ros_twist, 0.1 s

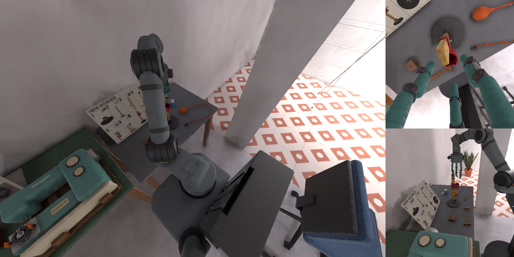R 535 -249 318, 0 -1 -100, 16 -99 1, 56. Camera -13 115 877, 37 -43 -82, -76 -65 0

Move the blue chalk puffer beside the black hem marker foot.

twist: {linear: {x: 0.135, y: -0.072, z: 0.150}, angular: {x: -0.35, y: -0.53, z: 0.08}}
gripper: {position: 0.056}
